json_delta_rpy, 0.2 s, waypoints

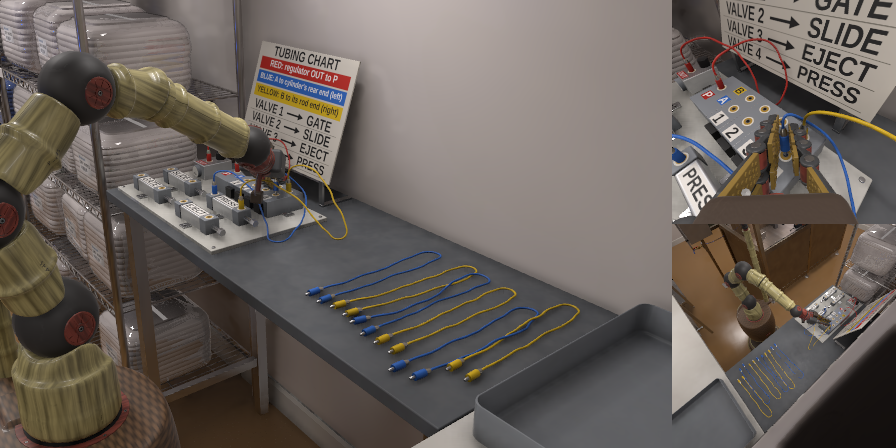R 635 327 89, 57 62 -54, 73 -68 0, 12. Camera -170 -1027 635, 54 75 -39, 81 -59 0

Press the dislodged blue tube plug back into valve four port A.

{"arm": {"position": {"x": -6.4, "y": -7.4, "z": -3.7}, "rotation": {"roll": -0.6, "pitch": 0.6, "yaw": 0.0}, "grip": 0.05}}
